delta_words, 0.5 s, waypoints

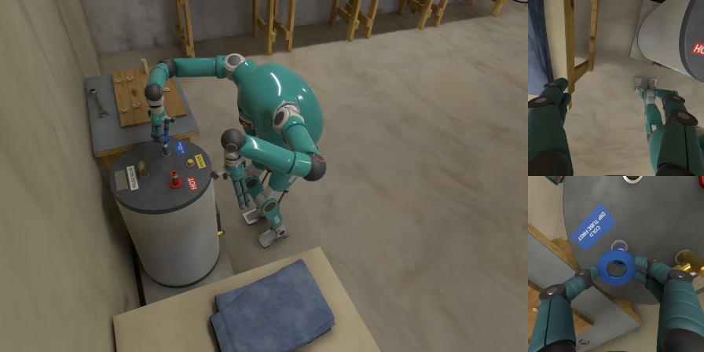R -427 1101 1277, 0 100 0, -27 0 -96, 46, tips 0 -32 145, 12 31 146, -12 31 146. L -73 974 849, 0 100 1, -50 -1 87, 126, tips 0 75 145, 12 -74 147, -12 -74 147. Base. Camera 2001, 2 73 69, 100 -3 0

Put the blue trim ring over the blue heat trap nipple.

R right 2 near 10 tipnear 1 ccw 2 close 15t500512497i500489498m500490498 L right 0 tipaway 0 B500500500
